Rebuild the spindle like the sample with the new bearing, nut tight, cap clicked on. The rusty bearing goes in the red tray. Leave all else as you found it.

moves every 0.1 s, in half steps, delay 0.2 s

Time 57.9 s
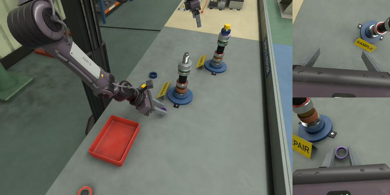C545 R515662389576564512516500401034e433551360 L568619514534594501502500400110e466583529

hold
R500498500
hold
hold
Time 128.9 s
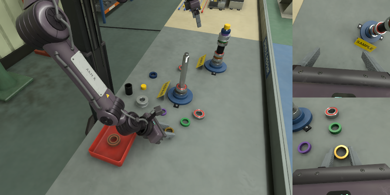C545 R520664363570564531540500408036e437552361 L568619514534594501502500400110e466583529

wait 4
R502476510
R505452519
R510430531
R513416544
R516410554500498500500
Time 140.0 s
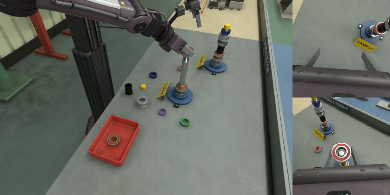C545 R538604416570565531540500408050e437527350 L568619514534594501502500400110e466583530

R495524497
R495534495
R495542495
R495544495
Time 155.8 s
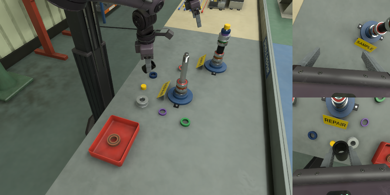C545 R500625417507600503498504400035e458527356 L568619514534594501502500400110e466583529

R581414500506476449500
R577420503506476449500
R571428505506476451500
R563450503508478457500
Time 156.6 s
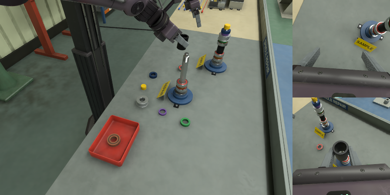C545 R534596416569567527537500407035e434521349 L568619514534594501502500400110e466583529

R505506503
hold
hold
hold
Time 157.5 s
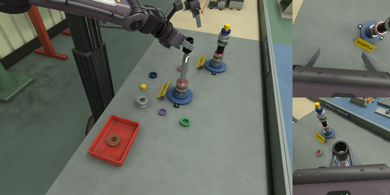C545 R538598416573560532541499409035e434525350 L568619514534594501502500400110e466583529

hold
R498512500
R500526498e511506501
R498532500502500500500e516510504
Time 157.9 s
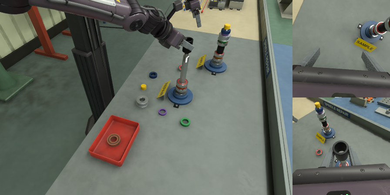C545 R538599416573560532541499409035e434525350 L568619514534594501502500400110e466583529

R499534502
R498552500
R498570500
R499584502
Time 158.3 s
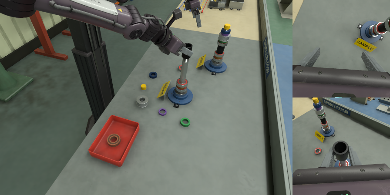C545 R538606416573560533541500409035e436527350 L568619514534594501502500400110e466583529

R499590502
R496586501
R498574500
R498552500
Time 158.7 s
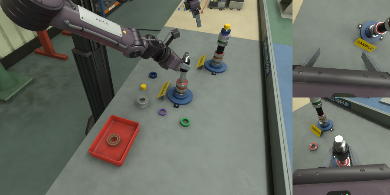C545 R538624416573560533541500409036e441537354 L568619514534594501502500400110e466583529

R498530500498500500520
R499512502
hold
hold
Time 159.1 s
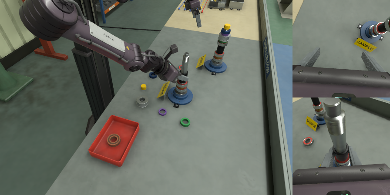C545 R538637416573560533541500409035e444544358 L568619514534594501502500400110e466583529

hold
hold
R496500501
hold
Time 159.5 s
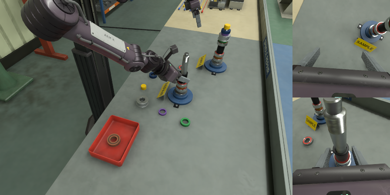C545 R538637416573560533541500409055e445544358 L568619514534594501502500400110e466583529

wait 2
R475498492500500500516e490490492
R450500484
R432502493
R425506513500500502500
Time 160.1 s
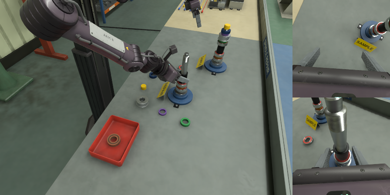C545 R536637415573560533541500409055e443543357 L568619514534594501502500400110e466583529

R441508550499500502500
R466512585
R491516603499500502500
R510518605e552550541
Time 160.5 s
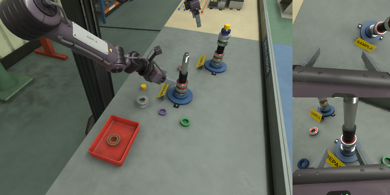C545 R522639418572561532541500409071e436543356 L567619514534594501502500400110e466583529

R528522600
R541528595499500502500
R555528585
R563530577
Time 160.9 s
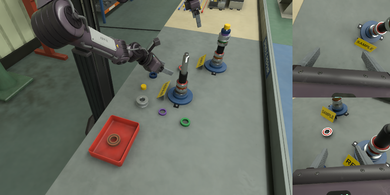C545 R524643441571562532541500409071e446554365 L568619514534594501502500400110e466583529

R566532574500500502500
R565528568
R551522553
R534514537498500500500
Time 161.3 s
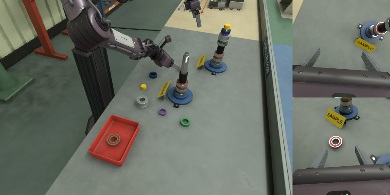C545 R538651459571563532541500409071e458564380 L568619514534594501502500400110e466583529

R515506517
R501500504
hold
hold
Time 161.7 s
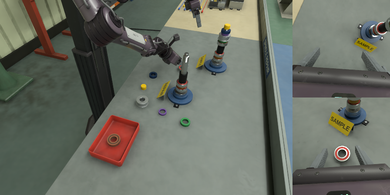C545 R546654468570564531541500409071e464567391 L568619515534594501502500400110e466583529

hold
hold
R498498499
hold
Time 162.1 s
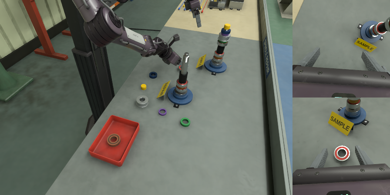C545 R546654468570564531541500409071e464567391 L568619515534594501502500400110e466583529

hold
R498498499
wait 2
R505520503
R512542505
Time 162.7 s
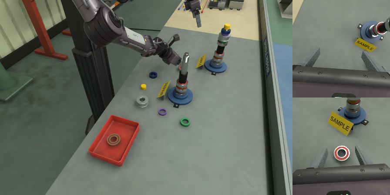C545 R546654468570564531541500409071e464567391 L568619515534594501502500400110e466583529

R510542506
R503532503500500500460
R498518500500500500460
R496508501500500500460
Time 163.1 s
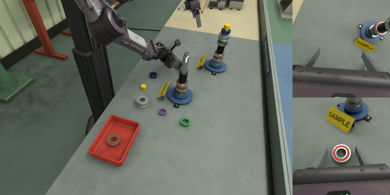C545 R549662468570564531541500409071e465570397 L568619515534594501502500400110e466583529

hold
hold
R500498500500500500460
R500498500500500500490
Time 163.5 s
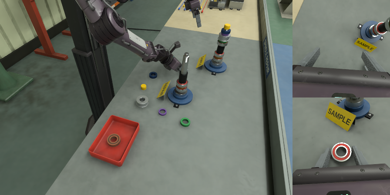C545 R548664469570564531541500409050e465571399 L568619515534594501502500400110e466583529

R498498499500500500490
R498498499500500500490
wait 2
R492476492
R487454481
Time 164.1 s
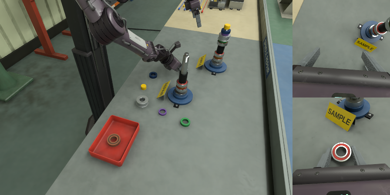C545 R549664469570564531541500409050e465571399 L568619515534594501502500400110e466583529

R481432468
R479416460
R480408455
R484406453
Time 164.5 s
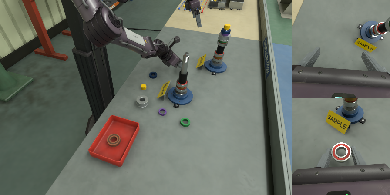C545 R546653464570565531541500409050e464567389 L568619515534594501502500400110e466583529

R486406452
R486408452
R486408452e475442440
R485408450
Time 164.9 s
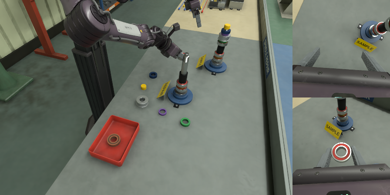C545 R542633453570565531541500409050e459556373 L568619514534594501502500400110e466583529

R485408450
R487410450
R487418441
R490432428
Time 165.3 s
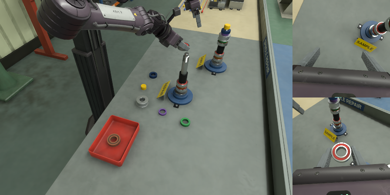C545 R539612442570564531541500409050e451544360 L568619514534594501502500400110e466583529

R495458415
R498484410
R500500428
R500508452
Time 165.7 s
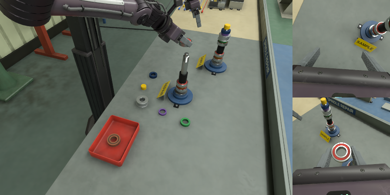C545 R538600425570564531541500409050e439532352 L568619514534594501502500400110e466583529

R500506477
hold
hold
R499498502
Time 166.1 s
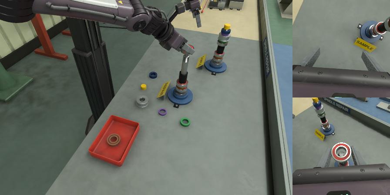C545 R538602416570564532541500409050e433529350 L568619514534594501502500400110e466583529

hold
hold
R498512500
R498526500
R499530502
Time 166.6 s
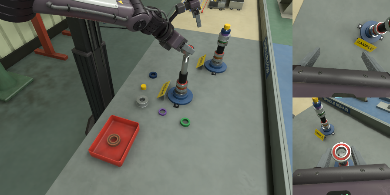C545 R538602416570564531541500409050e433529350 L568619514534594501502500400110e466583529

R498526500e511508503
R496524499e509504502
R495524497
R495532495
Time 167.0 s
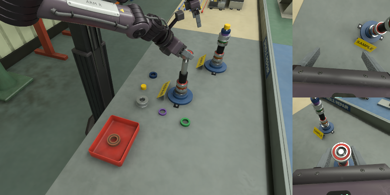C545 R538607416570564531541500409050e435532351 L568619514534594501502500400110e466583529

R495540495
R495548495
R495550495
R495552495
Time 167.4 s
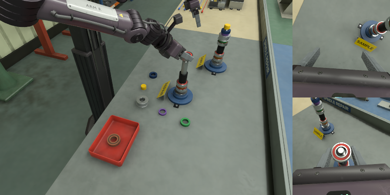C545 R538610416571562532541500409050e435533352 L567619515534594501502500400110e466583529

R495556495
R495560495
R495556495
R495554495
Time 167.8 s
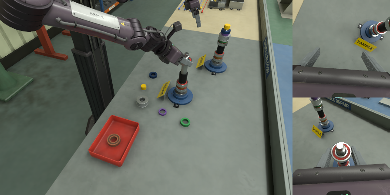C545 R538616416571562533541500409050e437536353 L567619515534594501502500400110e467583529

R495554495
R495554495
R495554495
R494548493
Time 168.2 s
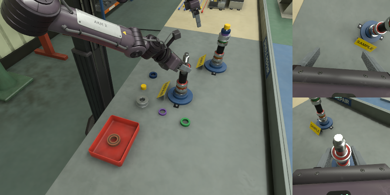C545 R538624416571562532541500409050e438540355 L567619514534594501502500400110e467583529

R494542493
R494536491
hold
hold
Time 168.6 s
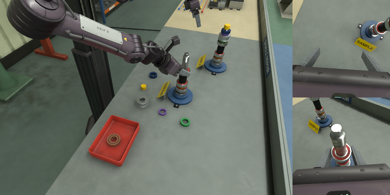C545 R538629416572561533541500409050e439542356 L567619515535594501502500400110e467583529

hold
R495524495
R495512497496502507521
R496506499
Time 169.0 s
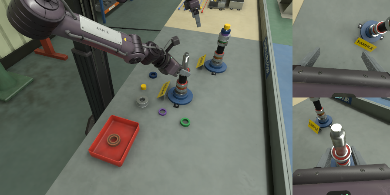C545 R538629416572561533541500409050e439542356 L567619515535594501502500400110e467583529

R498500500
R498498500
hold
R497498503499500502500
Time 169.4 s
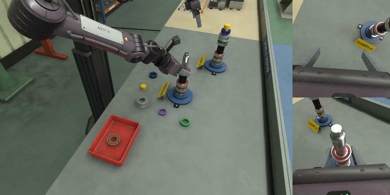C545 R538629416571563532541500409050e439542356 L568619514534594501502500400110e467583530

hold
hold
R498500500
hold
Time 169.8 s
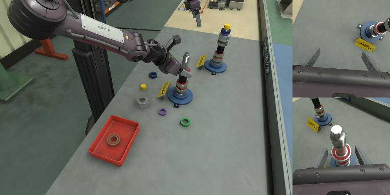C545 R538629416570564531541500409071e439541356 L568619514534594501502500400110e466583529

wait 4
R499500502
hold
hold
hold
R478506495
R457516484
R441530463
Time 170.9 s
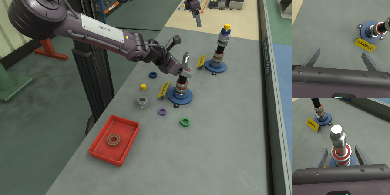C545 R538629416570564531541500409071e439542356 L568619514534594501502500400110e466583529

R439542445500500500490
R463548429e483496498
R493552417
R521548414
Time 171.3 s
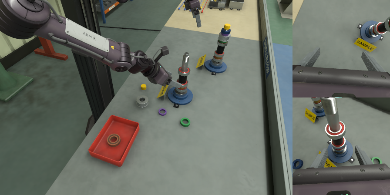C545 R527635408570565531541500409071e431541354 L568619514534594501502500400110e466583529

R532548415500500500500
R535544419
R532540424
R524532440
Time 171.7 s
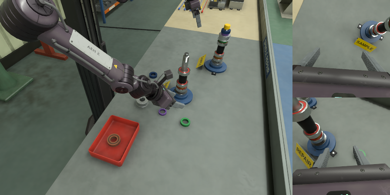C545 R531648387570564532541500409061e434543356 L568619514534594501502500400110e466583529

R516522459
R507510480
hold
R499498502
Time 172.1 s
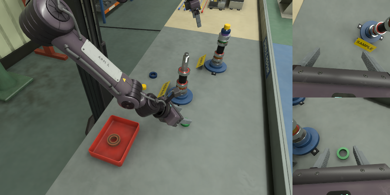C545 R536654374570564532541500409061e441548359 L568619514534594501502500400110e466583529

hold
hold
hold
R500498502
hold
R500496502
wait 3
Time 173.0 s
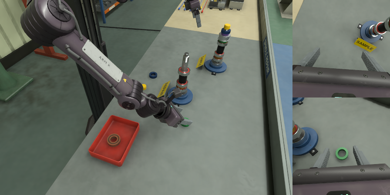C545 R536654374570564531541500409061e441548360 L568619514534594501502500400110e466583529

R506520507
R513540509
R511542510
R505532503500500500460
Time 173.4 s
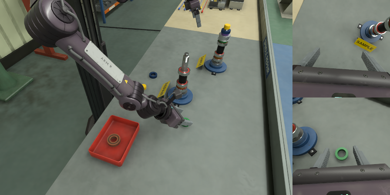C545 R537658375570564531541500409061e443549361 L568619514534594501502500400110e466583529

R499518502500500500460
R499504502500500500460
hold
R499500502
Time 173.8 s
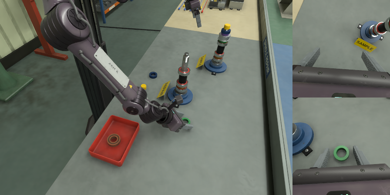C545 R538664376570564532541500409061e447555366 L568619514534594501502500400110e466583529

R499500502500500500460
R499498502500500500490
R499498502500500500490
R499498502498500500490
hold
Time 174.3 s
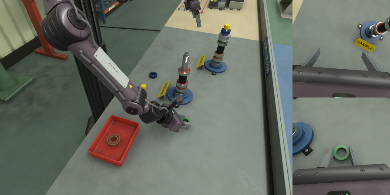C545 R538664376570564532541501409040e447556366 L568619514534594501502500400110e466583529

hold
hold
R500480506
R500456515
R500432523
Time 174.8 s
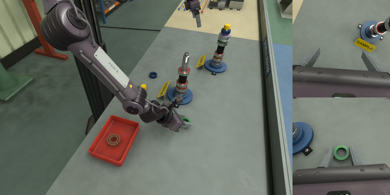C545 R538664376570565531541500409040e447555366 L568619514534594501502500400110e466583529

R498416532
R499408535
R499406537
R500406539501500498500
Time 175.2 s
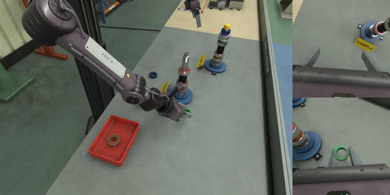C545 R539653379570565531541500409040e441546358 L568619514534594501502500400110e466583529

R500408539
R500408539e481456482
R499408537
R497408538
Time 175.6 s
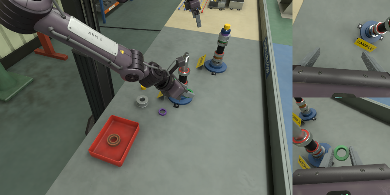C545 R538630388570564531540500408040e434535353 L568619514534594501502500400110e466583529

R498410540
R497416546
R500426556
R501454568
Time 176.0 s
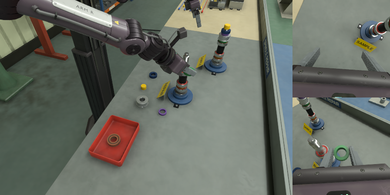C545 R538610396570564531540500408040e429527350 L568619514534594501502500400110e466583529

R501486576
R500504564
R499510544e528512505
R497510521e517504502
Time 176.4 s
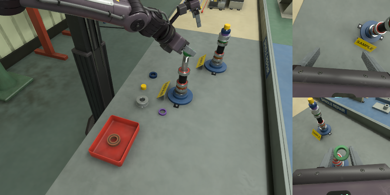C545 R538600408570564531541500409040e431526350 L568619514534594501502500400110e466583529

R498502507
hold
hold
hold
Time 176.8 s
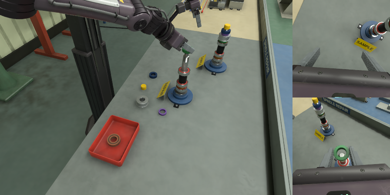C545 R539601416570564531541500409040e435527350 L568619514534594501502500400110e466583529

hold
R499512502
R497526503
R496530501
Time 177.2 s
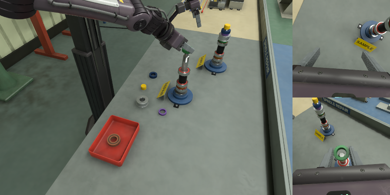C545 R538602416570564531541500409040e435527350 L568619514534594501502500400110e466583529

R498530500
R499540502
R499552502
R498558500
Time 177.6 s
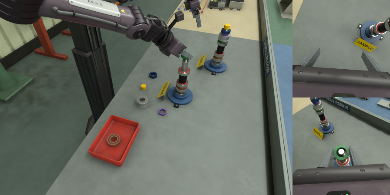C545 R538608416570564531541500409040e436530351 L568619514534594501502500400110e466583529

R497560503
R499544502
R499524502500500500521
R499510502
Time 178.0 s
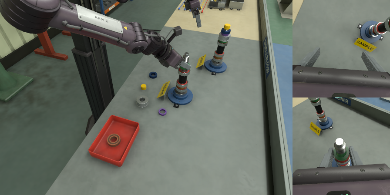C545 R538622416570564531541500409040e439537353 L568619514534594501502500400110e466583529

hold
hold
hold
hold
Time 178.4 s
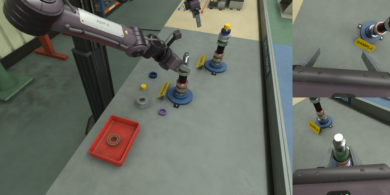C545 R538624416570564531541500409041e439538354 L568619514534594501502500400110e466583529

hold
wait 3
R479508491500500500514
R458522482
R434536477
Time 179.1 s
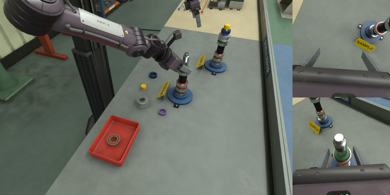C545 R538624416570564531541500409061e439538354 L568619514534594501502500400110e466583529

R417546476
R412552477e458502498
R411556481e465504501
R413556483
